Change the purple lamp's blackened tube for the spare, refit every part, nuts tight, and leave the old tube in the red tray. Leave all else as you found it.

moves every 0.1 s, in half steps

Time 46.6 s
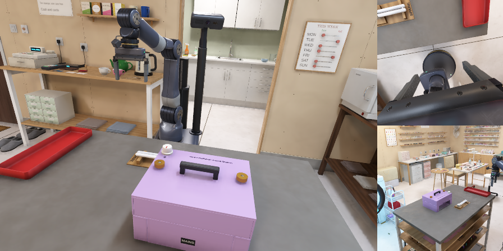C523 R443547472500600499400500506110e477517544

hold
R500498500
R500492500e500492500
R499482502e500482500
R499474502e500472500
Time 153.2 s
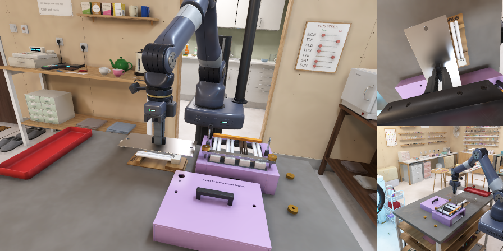C523 R481574386501600501518499598011e506468450

R412554478
R421564480
R429574480
R449578485
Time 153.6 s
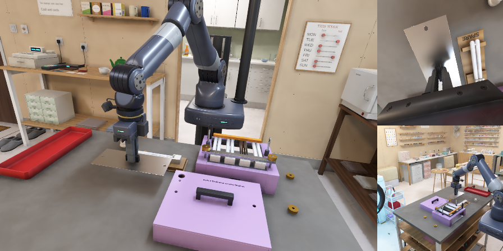C523 R466586381501600501518499598011e495482442

R470574494
R486558497
R496538498
R502518501
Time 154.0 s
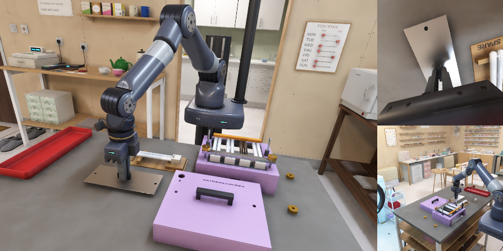C523 R459601379500600500518500598011e490491438

hold
hold
hold
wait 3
R504498502
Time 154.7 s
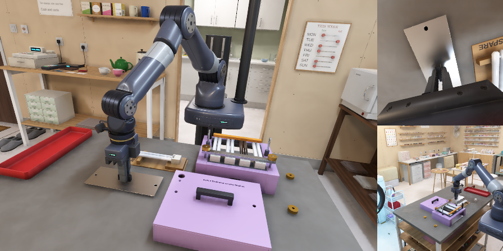C523 R459602379500600500518500598011e490491437

hold
hold
R499496502
hold
R499498502
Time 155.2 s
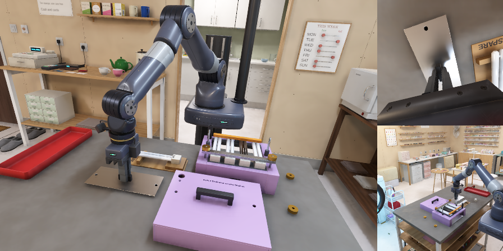C523 R460602379500600500518500598011e491491437

R501502503
R501504503
R501504503
R500504500
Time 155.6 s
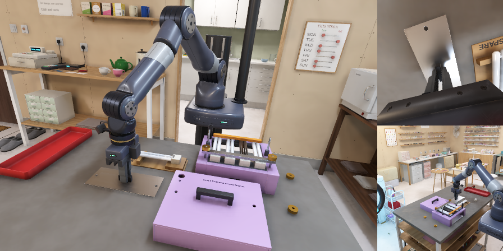C523 R460603379500600500518500598011e490491437

R500504500
R502504501
R501498503500500500500
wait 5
R501498503500500500523
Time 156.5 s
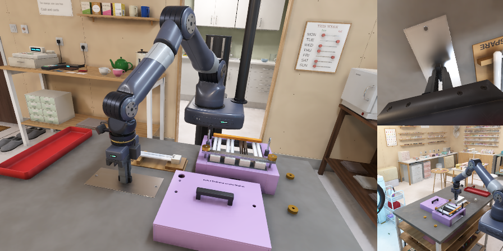C523 R460603379500600500518500598011e491492437

hold
hold
hold
hold
